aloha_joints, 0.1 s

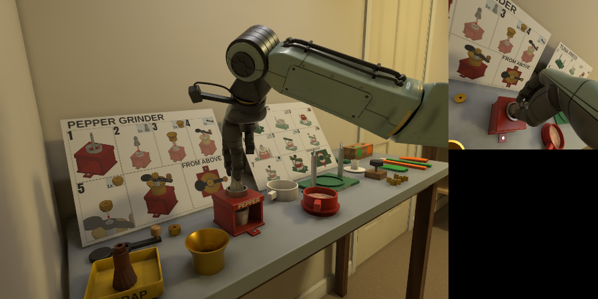R joints -35 -4 119 -33 -94 54, 480 151 993, 2 -1 -100, 88 -47 2, 13, tips 20 38 148, 31 70 150, 7 71 150, -14 52 68. Torso joints 804. Camera 40 459 1152, 83 -53 -20, -55 -84 -5
[-0.607, -0.062, 2.071, -0.581, -1.643, 0.939, 0.11, 0.020, 0.038, 0.148, 0.031, 0.070, 0.150, 0.007, 0.071, 0.150, -0.014, 0.052, 0.068, 0.804]

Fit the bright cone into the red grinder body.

[-0.612, -0.067, 2.075, -0.589, -1.643, 0.953, 0.00, 0.022, 0.045, 0.146, 0.030, 0.066, 0.148, 0.007, 0.068, 0.148, -0.014, 0.051, 0.067, 0.804]
